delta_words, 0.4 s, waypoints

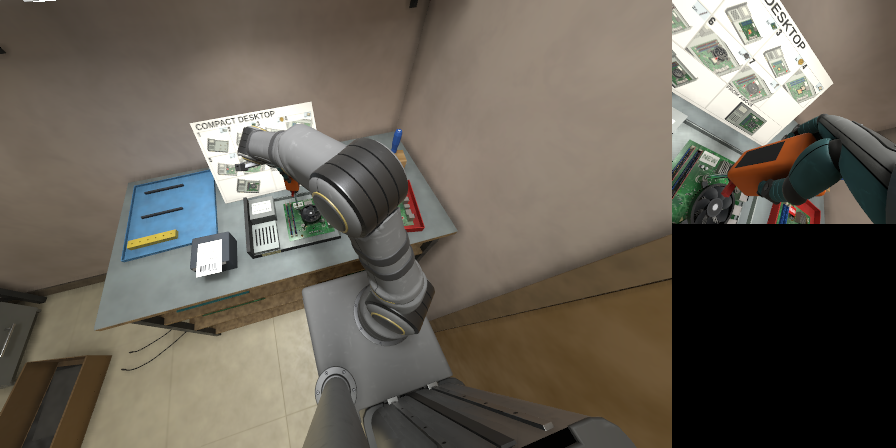R -138 511 477, 17 98 -3, 8 2 100, 37, tips 13 13 105, 18 62 106, 3 63 106. Base. Camera 744, 0 86 50, 100 0 0

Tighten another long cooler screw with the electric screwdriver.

R right 2 down 6 away 4 tipaway 0 close 16t501521495i499486496m500491497 B500500500
